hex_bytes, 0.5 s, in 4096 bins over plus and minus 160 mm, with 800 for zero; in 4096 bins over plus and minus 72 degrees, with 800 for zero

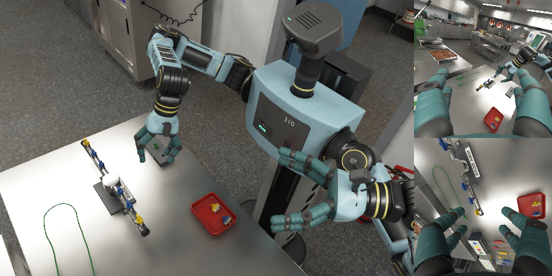R -102 646 579, -21 95 -25, 92 27 27, 61, tips 18 -38 131, 19 39 131, -19 38 131, -19 -38 131. L 162 447 332, -95 19 25, 20 -24 95, 112, tips 19 66 131, 19 -66 131, -19 -66 131, -19 66 131. Base. Camera 1738, 4 70 71, 100 -6 0

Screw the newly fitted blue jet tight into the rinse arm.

done
